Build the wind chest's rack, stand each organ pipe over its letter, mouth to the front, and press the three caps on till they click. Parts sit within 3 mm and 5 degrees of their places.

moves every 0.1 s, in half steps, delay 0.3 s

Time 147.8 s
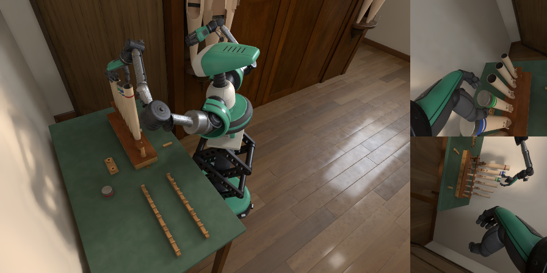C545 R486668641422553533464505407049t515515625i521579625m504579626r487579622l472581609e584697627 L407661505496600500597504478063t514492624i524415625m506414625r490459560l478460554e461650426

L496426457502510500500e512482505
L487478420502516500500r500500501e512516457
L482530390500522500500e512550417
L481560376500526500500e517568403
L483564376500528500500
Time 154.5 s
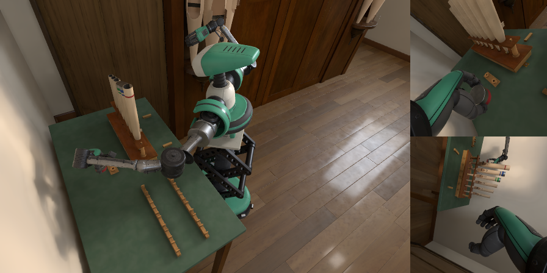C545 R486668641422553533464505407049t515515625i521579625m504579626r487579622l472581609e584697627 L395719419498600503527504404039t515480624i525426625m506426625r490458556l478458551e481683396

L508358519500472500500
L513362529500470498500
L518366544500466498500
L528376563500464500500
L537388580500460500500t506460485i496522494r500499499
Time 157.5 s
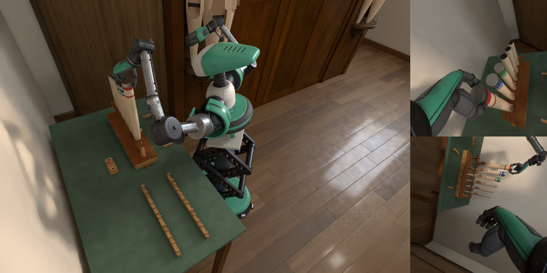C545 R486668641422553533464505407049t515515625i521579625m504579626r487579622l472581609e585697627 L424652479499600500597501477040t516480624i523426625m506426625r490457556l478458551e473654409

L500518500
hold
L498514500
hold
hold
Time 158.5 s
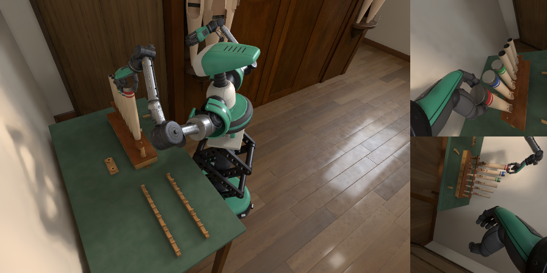C545 R486668641422553533464505407049t515515625i521579625m504579626r487579622l472581609e585697627 L424657479498600501597502477040t515481624i524426625m506427625r490457556l478458551e474657406

L500492500t501501500i500498500m500498500
L502474500t501506500i500495500m500494500r500501501l500501501e503484506
L502450500t500509500i500491500m500490500r500501502l500500503e503472514
L502428500t499507500i500493500m500493500r500502506l500501504
L504410504t499503500i500497500m500497500r500501504l501502506
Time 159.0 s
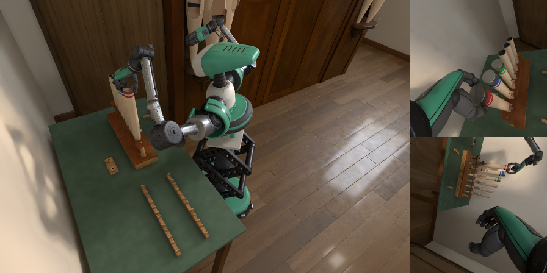C545 R486668641422553533464505407049t515515625i521579625m504579626r487579622l472581609e585697627 L423657478499600500597501477046t516484624i524423625m506424625r490457556l478458551e474657407

L519408514r500503504
L538418526500500502500t500499500r500502503l500501502
L561446540r500501503l500500502e511456529
L574470547r500500502
L572488545r500500502
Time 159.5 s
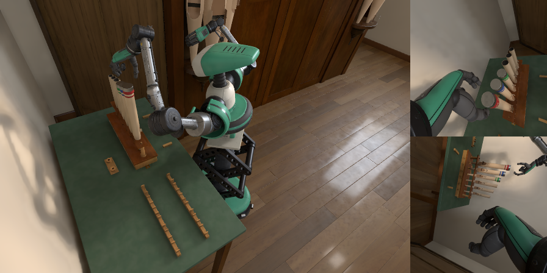C545 R486668641422553533464505407049t515515625i521579625m504579626r487579622l472581609e584697627 L426636480499600501597501477061t515491624i523416625m506416625r490460562l478460557e473647414

L563494540r500499502
L549496533l501501501
L540494528
L528496519
L521498514
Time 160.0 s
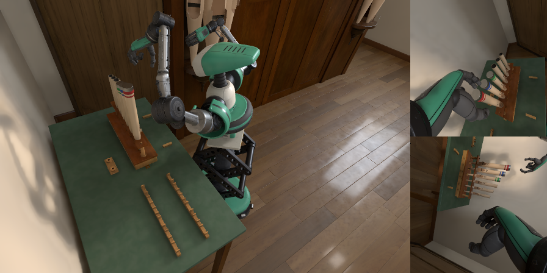C545 R486668641422553533464505407049t515515625i521579625m504579626r487579622l472581609e585697627 L443630491498600500597502477060t515490624i523416625m506416625r490460565l478460559e475638420

hold
hold
hold
hold
hold
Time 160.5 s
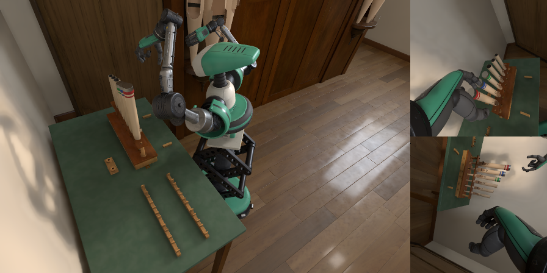C545 R486668641422553533464505407049t515515625i521579625m504579626r487579622l472581609e585697627 L449630495498600500597502477060t515490624i523416625m506416625r490460566l479461560e476636423

hold
hold
hold
hold
hold
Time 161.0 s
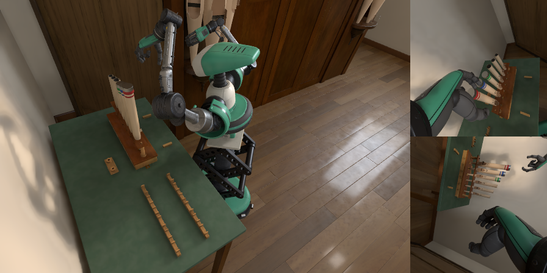C545 R486668641422553533464505407049t515515625i521579625m504579626r487579622l472581609e584697627 L449630495499600500597501477060t515490624i523416625m506416625r490460566l479461560e476636423

hold
hold
hold
hold
hold
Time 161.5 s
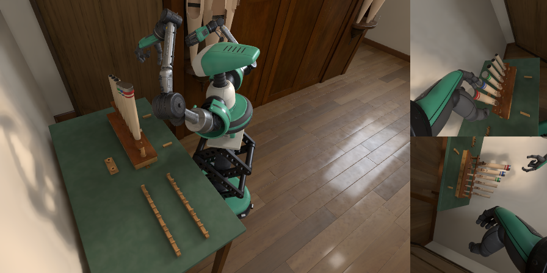C545 R486668641422553533464505407049t515515625i521579625m504579626r487579622l472581609e584697627 L449630495499600500597501477060t515490624i523416625m506416625r490460566l479461560e476636423

done
